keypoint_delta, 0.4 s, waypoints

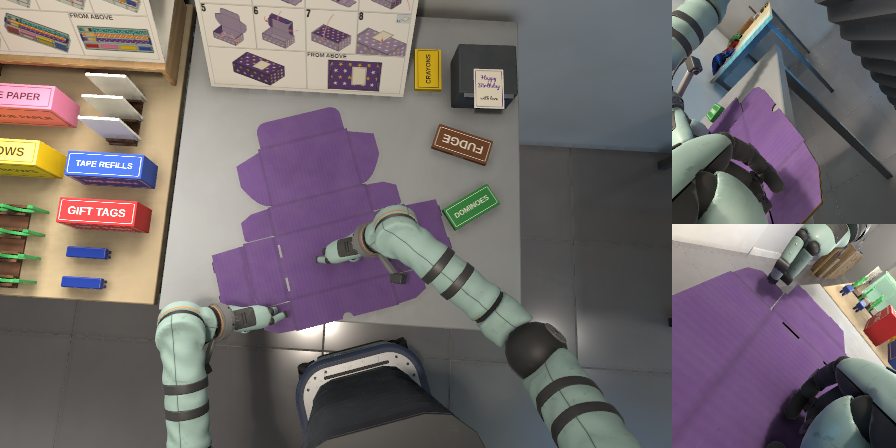R 6 967 114, 0 100 0, -99 0 -11, 12, tips 14 22 88, 15 57 89, 5 37 57. L -141 958 -8, 10 100 3, -96 10 -24, 18, tips 14 -18 91, 14 -61 92, 5 -37 63. Base. Camera 1745, 0 98 19, 100 0 0

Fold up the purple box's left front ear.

R501509500505501499496501498t500497502i499502502m500500500 L508511503498500499506499502t500500500i500500500m500500500 B500500500
